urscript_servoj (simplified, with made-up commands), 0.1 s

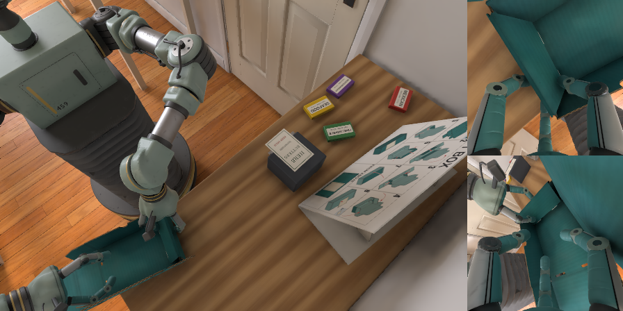R joints 78 49 -66 80 -77 84 -96, 578 -180 92, 9 83 -55, 15 -55 -82, 57, tips 0 -36 146, 32 18 146, -31 18 147. L joints 105 14 -104 82 -101 81 -61, 573 -9 36, 15 -19 -97, -25 -96 15, 46, tips 0 31 146, 27 -15 147, -27 -15 146. Torso joints 203. Base. Camera 854 57 804, -37 23 -90, 65 76 -7
right: servoj([1.3647, 0.8578, -1.1545, 1.3876, -1.3495, 1.4631, -1.6668])
right: rq_move(153)
right: set_thumb([0.000, -0.036, 0.146])
right: set_index([0.032, 0.018, 0.146])
right: set_middle([-0.031, 0.018, 0.147])
left: servoj([1.8370, 0.2422, -1.8105, 1.4342, -1.7635, 1.4223, -1.0591])
left: rq_move(173)
left: set_thumb([0.000, 0.031, 0.146])
left: set_index([0.027, -0.015, 0.147])
left: set_middle([-0.027, -0.015, 0.146])
set_torso([0.203])
set_base([0.000, 0.000, 0.0000])

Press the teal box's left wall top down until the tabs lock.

right: set_thumb([0.000, -0.035, 0.147])
right: set_index([0.031, 0.018, 0.146])
left: servoj([1.8369, 0.2429, -1.8109, 1.4344, -1.7636, 1.4224, -1.0599])
left: rq_move(175)
left: set_thumb([0.000, 0.029, 0.147])
left: set_middle([-0.026, -0.015, 0.146])
set_base([0.000, 0.000, 0.0003])
